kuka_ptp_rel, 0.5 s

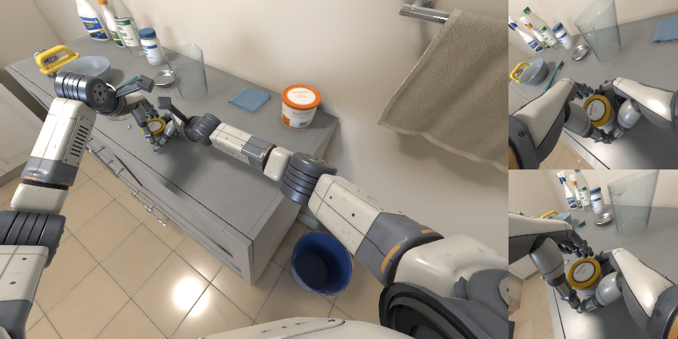R joints 59 -6 -65 46 -140 25 -102, 601 190 20, 7 80 -59, 100 -10 -1, 94, tips 15 -8 124, 23 101 125, 6 101 125, -10 40 66, -21 39 60. L joints 53 30 -31 76 39 -76 25, 602 201 52, 0 -14 -99, -100 -5 0, 93, tips 15 7 124, 21 -101 126, 4 -101 126, -12 -102 122, -28 -101 104. Torso joints 536. Camera 111 -12 467, 57 -10 -82, -17 -99 0

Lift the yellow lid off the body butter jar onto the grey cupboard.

R: PTP_REL {A1 1.20, A2 -1.02, A3 -1.81, A4 -1.91, A5 1.07, A6 -0.88, A7 0.68}
R: GRIP(76.6)
R: SET_thumb({thumb_x -0.2, thumb_y 12.4, thumb_z 0.2})
R: SET_index({index_x -0.1, index_y -13.5, index_z 0.1})
R: SET_middle({middle_x 0.1, middle_y -12.2, middle_z -0.1})
L: PTP_REL {A1 0.26, A2 0.12, A3 0.17, A4 -1.03, A5 0.35, A6 0.49, A7 -0.85}
L: GRIP(77.6)
L: SET_thumb({thumb_x 0.0, thumb_y -13.8, thumb_z -0.7})
L: SET_index({index_x 0.0, index_y 11.2, index_z -0.3})
L: SET_middle({middle_x 0.0, middle_y 11.2, middle_z 0.0})
L: SET_ring({ring_x 0.0, ring_y 12.1, ring_z 0.0})
L: SET_little({little_x 1.0, little_y 9.1, little_z 3.8})
